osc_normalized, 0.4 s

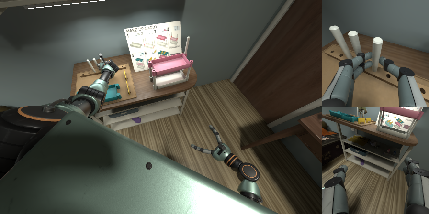R 386 -99 36, 46 82 -35, 89 -40 23, 126, tips 0 -75 146, 12 74 147, -12 74 147. L 599 750 80, 38 81 -45, 90 -43 -1, 12, tips 0 16 146, 12 -13 147, -12 -14 147. Base. Camera 114 30 677, 47 22 -86, 43 -90 0

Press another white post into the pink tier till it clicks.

[0.000, 0.000, 0.000, 0.000, 0.000, 0.000, -1.00, 0.000, 0.000, 0.000, 0.000, 0.000, 0.000, 0.000, 0.000, 0.000, 0.010, -0.013, 0.121, 0.002, -0.005, -0.007, 1.00, 0.000, -0.043, -0.019, 0.000, 0.039, -0.018, 0.000, 0.035, -0.017, 0.000, 0.000, 0.000]
